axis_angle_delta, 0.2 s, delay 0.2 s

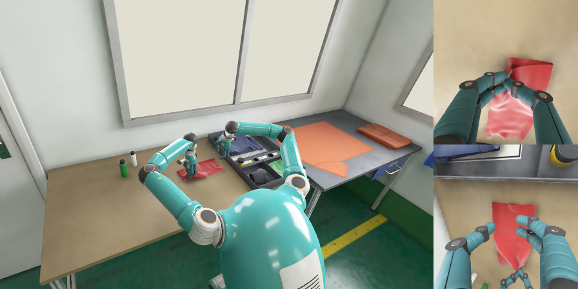R 593 -121 907, 33 4 -94, -94 -10 -33, 34, tips 0 -26 145, 12 25 147, -12 25 147. L 555 93 848, 0 0 -100, 98 19 0, 0, tips 0 5 142, 12 -7 145, -12 -6 145. Base. Camera -362 509 1727, 70 -45 -55, -49 -87 8

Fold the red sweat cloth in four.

right position: -0.4 0.8 -4.4; rotation: -0.09 0.98 -0.17 13.0; gripper: 2.9; thumb: 0.0 0.4 -0.1; index: 0.0 -0.3 -0.1; middle: 0.0 -0.4 -0.1
left position: -0.6 -0.1 -0.7; rotation: 0.01 -0.01 -1.00 1.8; gripper: 0.0; thumb: 0.0 -1.5 -0.9; index: 0.0 1.4 -0.7; middle: 0.0 1.4 -0.6
base: 0.0 0.0 0.0
